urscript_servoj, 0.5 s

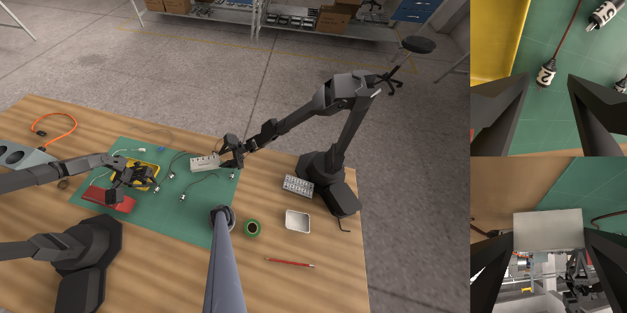R joints 58 15 134 140 30 -157, 243 -58 29, 14 82 -55, -99 17 0, 55. L joints 43 -6 137 26 47 -170, 210 237 42, -17 -29 -94, -25 -91 32, 32. Camera -97 -20 649, 47 -15 -87, -31 -95 0
servoj([1.0065, 0.2665, 2.3423, 2.4396, 0.5235, -2.7345]) # right
rq_move(41) # right
servoj([0.7582, -0.1089, 2.3956, 0.4567, 0.8259, -2.9729]) # left
rq_move(133) # left

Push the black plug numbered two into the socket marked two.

rq_move(79) # right
servoj([0.7609, -0.0949, 2.4089, 0.4842, 0.7946, -3.0023]) # left
rq_move(148) # left
